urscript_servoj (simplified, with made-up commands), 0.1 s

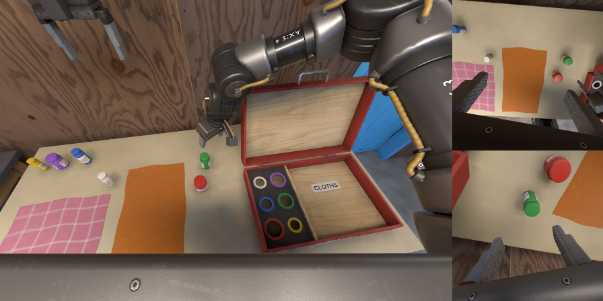R joints 111 -2 -116 101 -50 2 151, 505 51 222, 20 22 -95, -68 74 3, 70. L joints 143 21 -140 80 -77 52 133, 551 311 485, 0 0 -100, 0 -100 0, 110. Torso joints 789. Base. Head 0 54. Camera 123 0 675, 59 0 -81, 0 -100 0
right: servoj([1.9368, -0.0266, -2.0222, 1.7633, -0.8767, 0.0270, 2.6357])
right: rq_move(93)
left: servoj([2.5028, 0.3672, -2.4355, 1.4016, -1.3505, 0.9013, 2.3171])
left: rq_move(0)
set_torso([0.789])
set_base([0.000, 0.000, 0.0000])
set_head([-0.0006, 0.9425])

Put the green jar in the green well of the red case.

right: servoj([1.8336, -0.0734, -2.0926, 1.6793, -0.7751, -0.0576, 2.4693])
left: servoj([2.5023, 0.3684, -2.4346, 1.4032, -1.3500, 0.9002, 2.3182])
set_base([0.000, 0.000, -0.0004])
